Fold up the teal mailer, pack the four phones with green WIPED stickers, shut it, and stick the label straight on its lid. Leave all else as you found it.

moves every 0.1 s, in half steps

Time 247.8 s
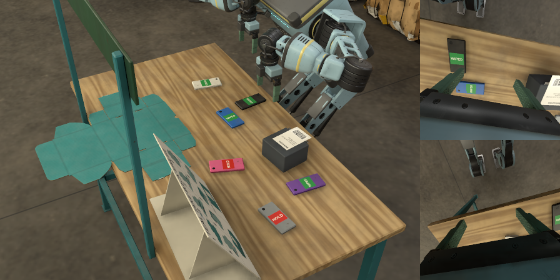C540 R533768725500600500540500408110e480726778 L546764629500600500541500409110e612722593

hold
B504501502
B514503505
B527507510
B540510516
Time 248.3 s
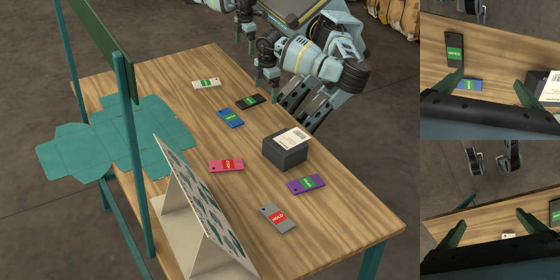C540 R528768719500600500542500409110e475726773 L543764624500600500543500410110e610722589

B551513520
B557515522
B559515523
B559515523
B555514521
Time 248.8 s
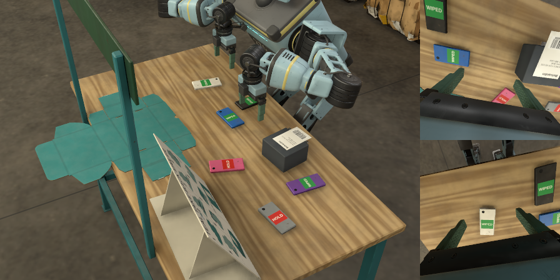C540 R505768692500600501549500413110e449726743 L528765598500600500550500413110e598722571

B547512518
B536509515
B523506510
B510503504
hold
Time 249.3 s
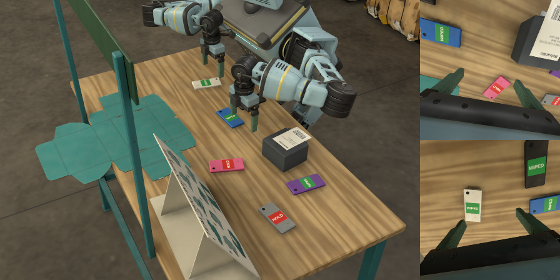C540 R495768678501600501553500415110e435726724 L522765586501600501553500415110e592722559

hold
hold
hold
hold
hold
hold
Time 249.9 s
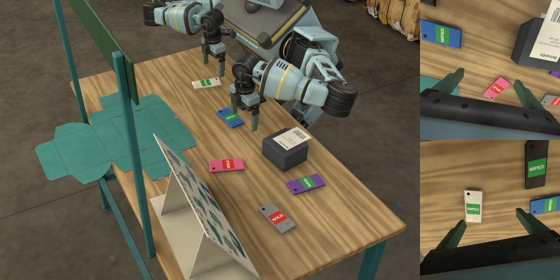C540 R496768679500600501553500415110e435726725 L522764587500600500553500415110e593722560

R498488424465476498496 L452504501501502502486
R496474352429454495492 L406506501504502502472
R485454332417444503500 L383508502504502502500
R477436344417442515496e498526510 L386508502503502503475e400490506
R473418362419444530500 L389508502503502503500e400490514
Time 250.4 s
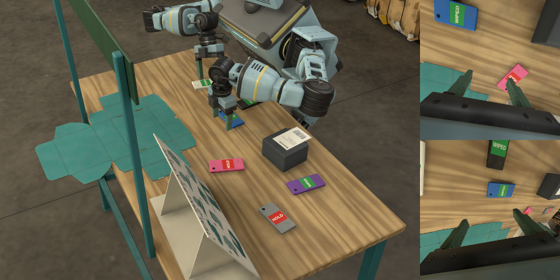C540 R493760646508586450580464452098e435733725 L500766587499600503552503415068e572720560

R472406379420448541497 L388510501503502503485e404496518
R472400399425450550500 L389520502504504505500e405506523
R472398417428454558497 L399534502504504505496e418512523
R477396436431458564500 L432564501
R484398451433462570496e497492515 L464584501
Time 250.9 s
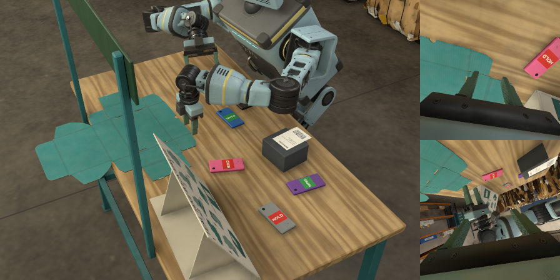C540 R486734621511541409599497511092e434735727 L474775587498600506550506413050e549723565

R491402464435466573500 L487560500
R495408478438470576497 L497522500
R500418490440472579500
R506428501443474582497
R511442507447478581500
